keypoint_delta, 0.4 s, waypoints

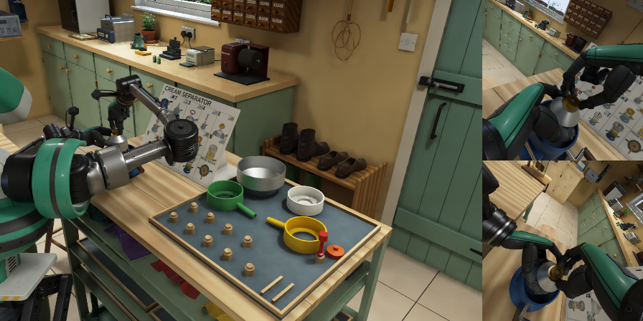R -419 574 1333, 0 100 0, -58 0 81, 15, tips 13 30 123, 24 65 125, 5 56 121, -10 43 56, -22 42 51. L -423 621 1327, 89 44 11, 13 -1 -99, 62, tips 15 -10 124, 25 -86 126, 7 -88 126, -11 -43 56, -22 -42 51. Base. Camera 738, 2 45 89, 100 -5 0

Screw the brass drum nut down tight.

R497499500488501509510501488t514531486i496480492m500496498r500500500l501499501 L501503500499500516502500487t501476497i498512500m500513499r500500500l500500500 B500500500
